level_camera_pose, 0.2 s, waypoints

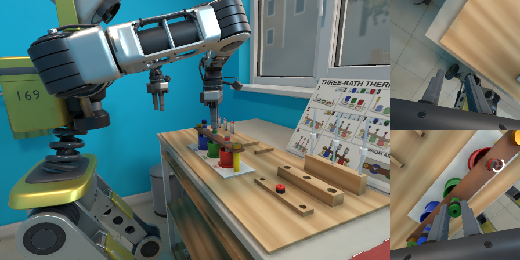R 60 191 762, 1 100 0, -24 1 -97, 20. L -182 172 1064, 0 100 0, 71 0 -70, 36. Base. Camera 325, -1 26 96, 100 5 0
R515548441501600500476501403020 L455543516500600500571500430036 B500500500

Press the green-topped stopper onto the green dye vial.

R515551440500600500476500403011
